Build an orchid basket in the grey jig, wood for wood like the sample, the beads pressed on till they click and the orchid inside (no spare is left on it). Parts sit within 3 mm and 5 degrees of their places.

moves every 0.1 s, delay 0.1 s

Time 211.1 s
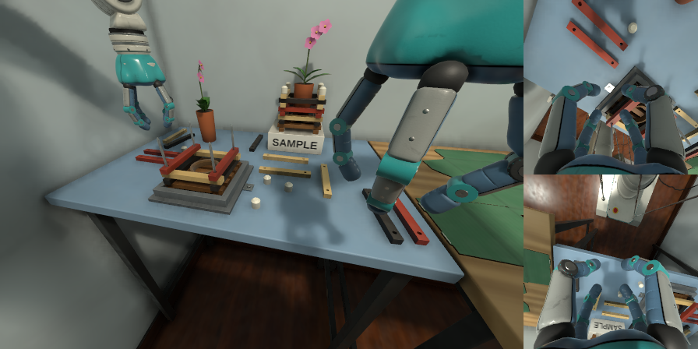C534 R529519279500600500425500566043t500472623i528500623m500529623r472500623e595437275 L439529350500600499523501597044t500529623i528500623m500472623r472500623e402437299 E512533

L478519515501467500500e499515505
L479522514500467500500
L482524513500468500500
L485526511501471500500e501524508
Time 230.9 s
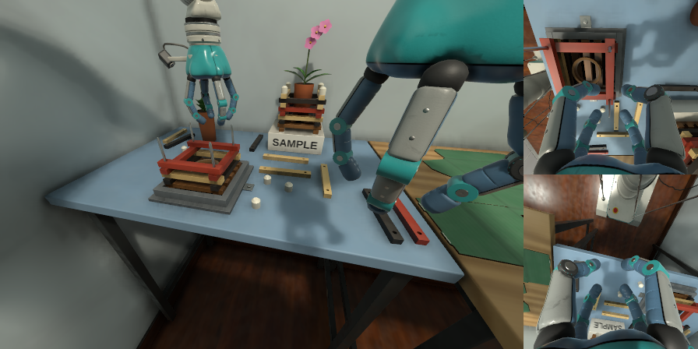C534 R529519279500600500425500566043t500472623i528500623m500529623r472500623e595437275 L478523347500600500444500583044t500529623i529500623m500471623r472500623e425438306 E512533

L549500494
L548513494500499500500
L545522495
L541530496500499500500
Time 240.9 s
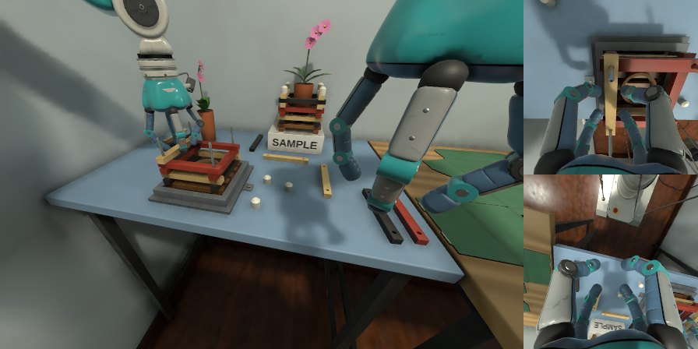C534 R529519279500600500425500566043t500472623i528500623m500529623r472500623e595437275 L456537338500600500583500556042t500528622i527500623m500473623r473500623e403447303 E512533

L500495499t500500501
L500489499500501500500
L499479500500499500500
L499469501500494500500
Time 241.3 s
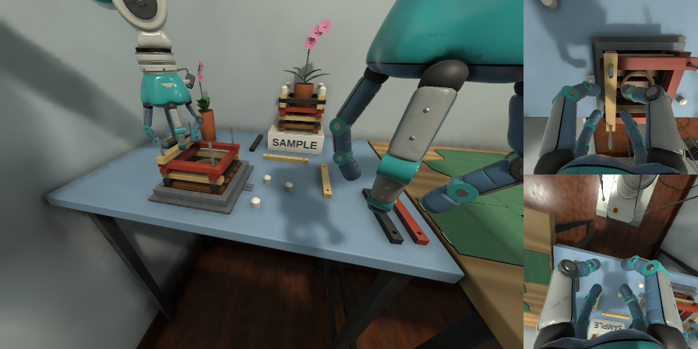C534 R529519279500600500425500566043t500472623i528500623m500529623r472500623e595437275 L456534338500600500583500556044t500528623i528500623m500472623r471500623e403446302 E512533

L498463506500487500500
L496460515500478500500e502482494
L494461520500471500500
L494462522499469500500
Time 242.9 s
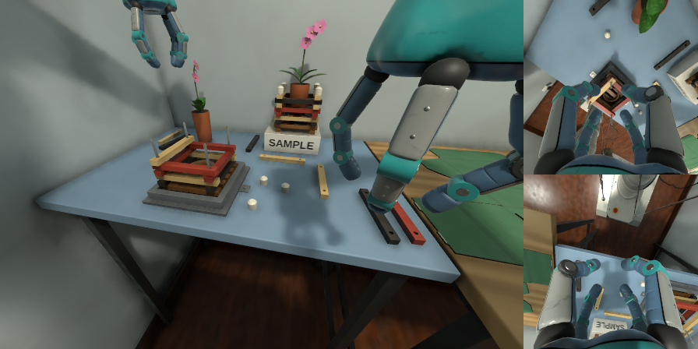C534 R529519279500600500425500566043t500472623i528500623m500529623r472500623e595437276 L451499356500600500519500598043t500528623i528500623m500471623r471500623e406433298 E512533

B520497442
B522496440
R501499499 B521494447
B519491460
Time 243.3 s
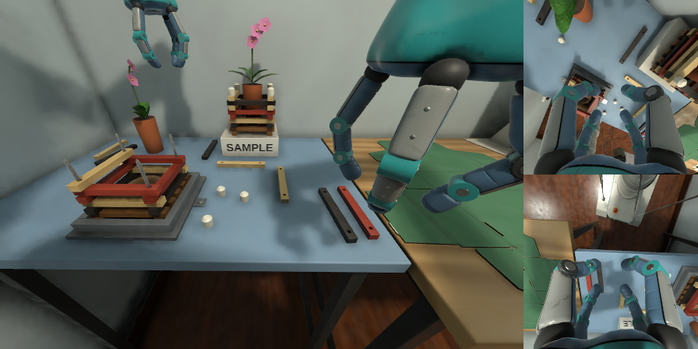C534 R529519279500600500425500566043t500472623i528500623m500529623r472500623e593437276 L451499356500600500519500598043t500528623i528500623m500471623r471500623e405433295 E512533

B515489478
B510487495
R497498499 L496498497
hold
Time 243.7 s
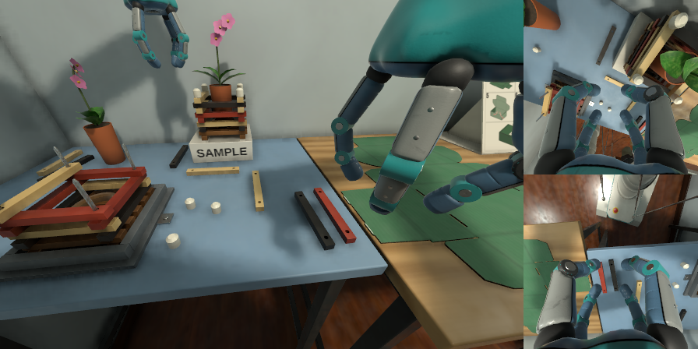C534 R529519279500600500425500566043t500472623i528500623m500529623r472500623e596436273 L451499356500600499519501598043t500528623i528500623m500471623r471500623e407433299 E512533

hold
hold
hold
hold
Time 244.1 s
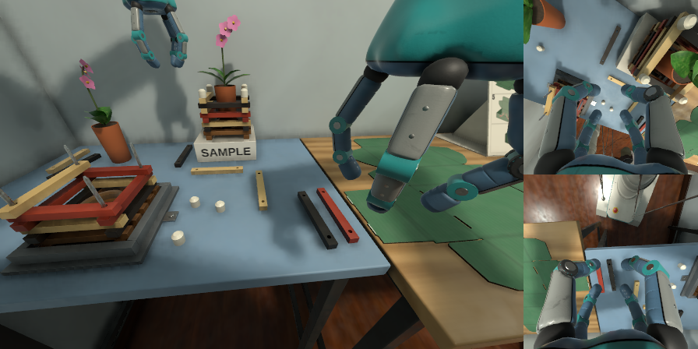C534 R529519279500600500425500566043t500472623i528500623m500529623r472500623e595437275 L451499356500600500519500598043t500528623i528500623m500471623r471500623e406433299 E512533

hold
hold
hold
hold
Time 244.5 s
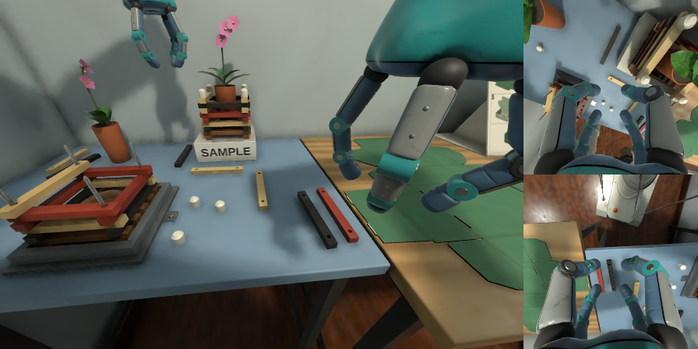C534 R529519279500600500425500566043t500472623i528500623m500529623r472500623e595437275 L451499356500600500519500598043t500528623i528500623m500471623r471500623e406433299 E512533

B500500501 E504500
E524500
E554500
E585500
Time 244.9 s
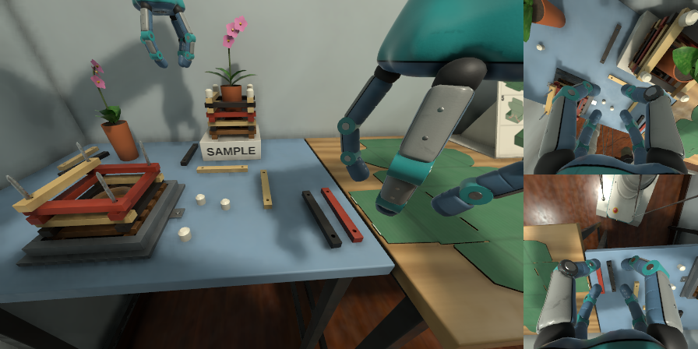C534 R532519277500600500429500570043t500472623i528500623m500529623r472500623e598437270 L458499359500600500525500597043t500528623i528500623m500471623r471500623e411433305 E516533

L499500501 E601500
E598500
E575500
hold
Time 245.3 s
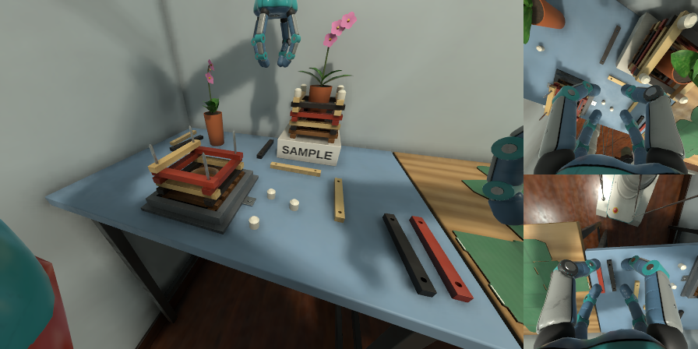C534 R549519262500600500463500593043t500472623i528500623m500529623r472500623e607437228 L514499366500600500561500579043t500528623i528500623m500471623r471500623e449433335 E539533

hold
R499499500
hold
L500498499
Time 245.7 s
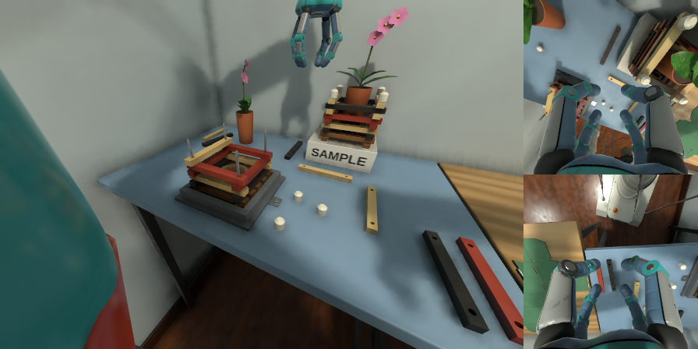C534 R552519257500600500472500596043t500472623i528500623m500529623r472500623e606437218 L528499364500600500569500572043t500528623i528500623m500471623r471500623e460433340 E545533

R500499499 L501499499
hold
L496497500500498500500
R499498499 L489493502500493500500
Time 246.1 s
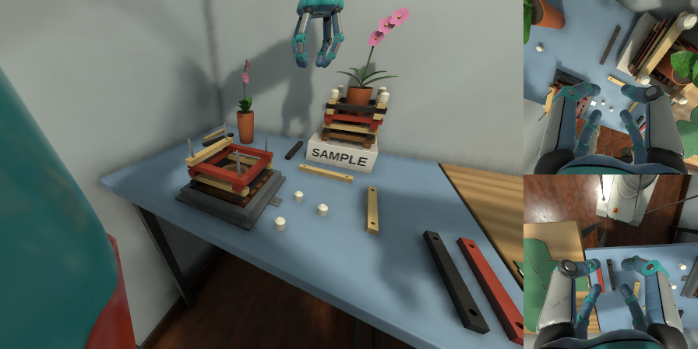C534 R553519257500600500472500596043t500472623i528500623m500529623r472500623e606437218 L528499364500600500569500573043t500528623i528500623m500471623r471500623e460433340 E545533

L479490506500486500500
L467490511500477500500
L460490514500470500500
L461490515500467500500
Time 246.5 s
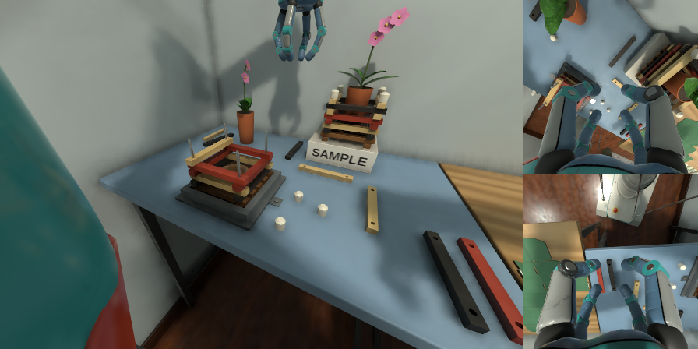C534 R553519257500600500472500596043t500472623i528500623m500529623r472500623e606437218 L517496368500600500547500588043t500528623i528500623m500471623r471500623e452431340 E545533

L463491515499465500500
L467491515499466500500
L468492515500466500500
L469492515500466501500e482496495
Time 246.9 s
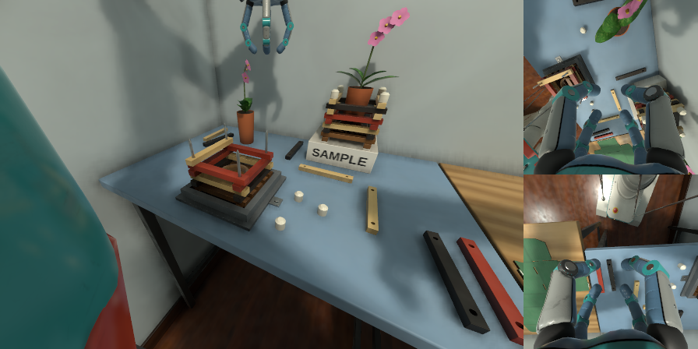C534 R553519257500600500472500596043t500472623i528500623m500529623r472500623e606437218 L502492375501600500496500600043t500528623i528500623m500471623r471500623e439430339 E545533

L470492516500466501500
L471491517500466500500
L472491517500465500500
L472491518500465500500
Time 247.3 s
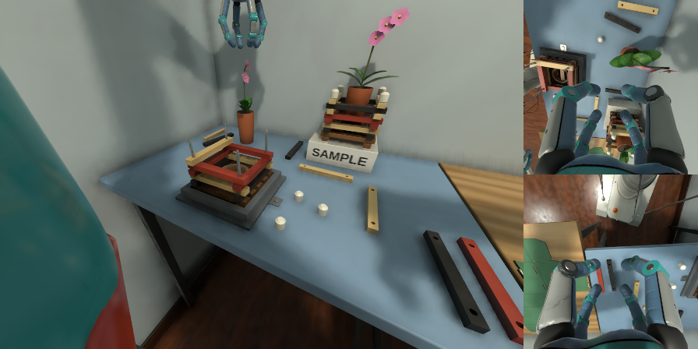C534 R553519257500600500472500596043t500472623i528500623m500529623r472500623e606437218 L488489382500600500446500584043t500528623i528500623m500471623r471500623e431429337 E545533

L473492518500466500500
L473492520499466500500
L473492522499466500500
L473494524500466501500
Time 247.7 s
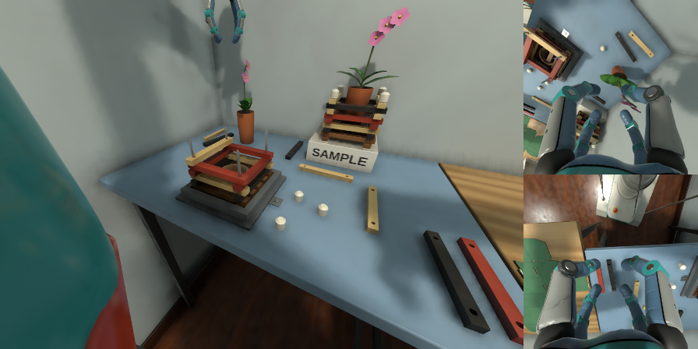C534 R553519257500600500472500596043t500472623i528500623m500529623r472500623e606437218 L476485391501600500411501545043t500528623i528500623m500471623r471500623e427430336 E545533

L474501524500466501500
L477513524500466500500
L480526521500467500500e501517508
L484538516500468500500e499520509
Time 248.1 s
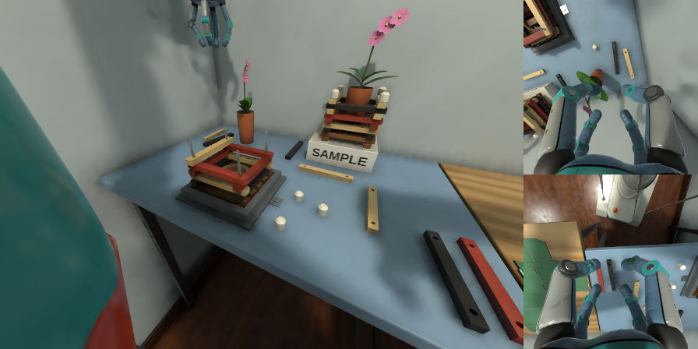C534 R553519257500600500472500596043t500472623i528500623m500529623r472500623e606437218 L465489401500600500400500494043t500528623i528500623m500471623r471500623e428432338 E545533

L487545512500474500500
L490546510501487500500
L491547509
L492548509
